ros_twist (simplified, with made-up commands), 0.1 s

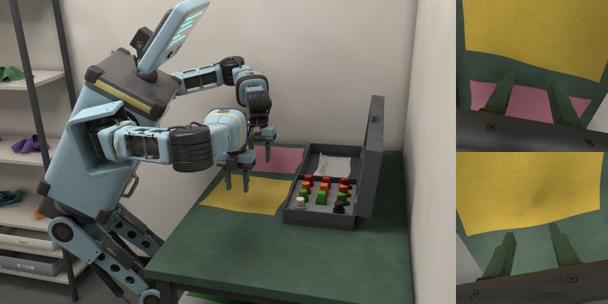R 416 -161 77, 0 2 -100, 96 -29 0, 45. L 486 63 77, 1 2 -100, -96 28 -1, 45. Base. Camera 496 -1457 718, -7 92 -37, 100 6 -5

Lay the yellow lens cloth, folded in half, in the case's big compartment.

right_twist: {linear: {x: -0.016, y: 0.001, z: 0.003}, angular: {x: -0.03, y: 0.00, z: 0.00}}
right_gripper: {position: 0.045}
left_twist: {linear: {x: -0.022, y: -0.005, z: -0.003}, angular: {x: 0.00, y: 0.00, z: 0.00}}
left_gripper: {position: 0.045}
cmd_vel: {linear: {x: 0.000, y: 0.000}, angular: {z: 0.00}}
